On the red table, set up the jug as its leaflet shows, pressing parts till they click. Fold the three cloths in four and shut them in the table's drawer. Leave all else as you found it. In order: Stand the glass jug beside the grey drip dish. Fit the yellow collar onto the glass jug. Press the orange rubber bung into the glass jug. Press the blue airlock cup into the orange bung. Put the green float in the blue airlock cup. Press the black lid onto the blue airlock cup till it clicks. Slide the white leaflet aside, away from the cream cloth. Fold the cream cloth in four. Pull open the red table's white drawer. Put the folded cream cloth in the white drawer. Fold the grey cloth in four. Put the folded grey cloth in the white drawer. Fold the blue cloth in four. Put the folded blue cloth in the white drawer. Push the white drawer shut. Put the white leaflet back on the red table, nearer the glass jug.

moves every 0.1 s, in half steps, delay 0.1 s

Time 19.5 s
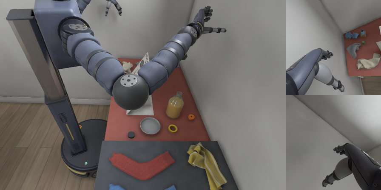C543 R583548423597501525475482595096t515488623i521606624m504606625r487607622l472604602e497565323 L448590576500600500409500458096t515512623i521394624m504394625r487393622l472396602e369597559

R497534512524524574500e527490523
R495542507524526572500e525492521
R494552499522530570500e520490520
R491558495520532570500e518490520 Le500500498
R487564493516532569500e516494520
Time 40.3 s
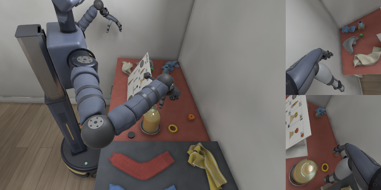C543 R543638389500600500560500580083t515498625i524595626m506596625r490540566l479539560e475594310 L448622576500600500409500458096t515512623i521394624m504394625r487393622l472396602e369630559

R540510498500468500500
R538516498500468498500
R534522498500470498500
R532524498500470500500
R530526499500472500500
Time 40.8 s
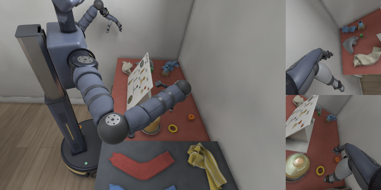C543 R553643389500600500534500594083t515498625i524595626m506596625r490540566l479539560e485596315 L448622576500600500409500458096t515512623i521394624m504394625r487393622l472396602e369630559

R528528499500474500500
R526528497500474500500
R522526498500476498500
R518522500500480498500
R516524500500484500500
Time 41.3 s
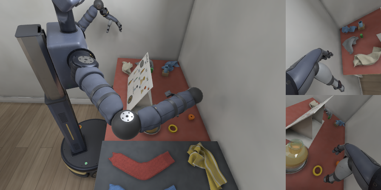C543 R560650388500600500511500599083t515498625i524595626m506596625r490540566l479539560e494599321 L448622576500600500409500458096t515512623i521394624m504394625r487393622l472396602e369630559

R514542498e518504514
R510564499
R508572499
R506576499
R506574499
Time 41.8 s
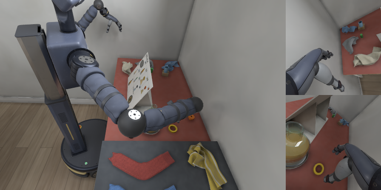C543 R564665388500600500505500600083t515498625i524595626m506596625r490540566l479539560e499602325 L448622576500600500409500458096t515512623i521394624m504394625r487393622l472396602e369630559

R506574499
R508572499
R508570501
R504558500
R500542500
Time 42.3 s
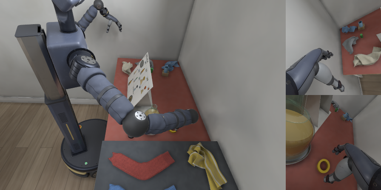C543 R566684388500600500505500600083t515498625i524595626m506596625r490540566l479539560e502609329 L448622576500600500409500458096t515512623i521394624m504394625r487393622l472396602e369630559

R500532500e505506508
R500530500
R500518500
hold
hold
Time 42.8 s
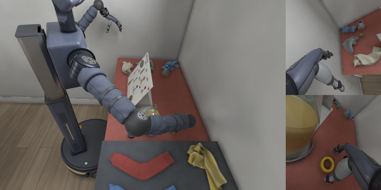C543 R566692388500600500506500600083t515498625i524595626m506596625r490540566l479539560e504612331 L448622576500600500409500458096t515512623i521394624m504394625r487393622l472396602e369630559

hold
R500510500
R500520500498498500500
R498522500
R500522500
R500522500
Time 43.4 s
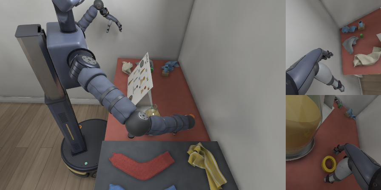C543 R565696388500600499505501600083t515498625i524595626m506596625r490540566l479539560e504613333 L448622576500600500409500458096t515512623i521394624m504394625r487393622l472396602e369630559

R498520500
R500512500
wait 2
Rt500503500i500496500m500496500
Rt500504500m500495500
Ri500496500m500495500
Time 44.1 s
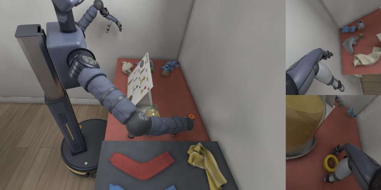C543 R565699388500600500505500600081t515498625i524594626m507595625r490540566l479539560e505615334 L448622576500600500409500458096t515512623i521394624m504394625r487393622l472396602e369630559

Rt500503500i500496500m500495501
Rt500503500i500496500m500495501
Rt500503500i500496500m500495500
Rt500503500i500496500m500495500
Rt500503500i500496500m500495500
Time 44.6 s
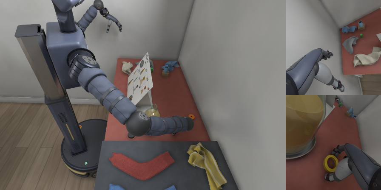C543 R565699388500600500505500600068t515504625i523587626m506588625r490540566l479539560e505615334 L448622576500600500409500458096t515512623i521394624m504394625r487393622l472396602e369630559

Rt500503500i500496500m500495500
Rt500503500i500495500m500495500
Rt500503500i500495500m500495500
Rt500504500i500495500m500495500
Ri500495500m500495500
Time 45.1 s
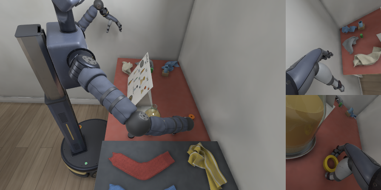C543 R565699388500600500505500600058t515508625i523580626m506582625r490540566l479539560e504615334 L448622576500600500409500458096t515512623i521394624m504394625r487393622l472396602e369630559

Rt500504500i500495500m500495500
Rt500499500i500495500m500495500
Rt500502500i500499500m500499500
Rt501510499i500497499m500497499r500500498l500501498
Rt501518498i499494499m500495498r500500497l501500497
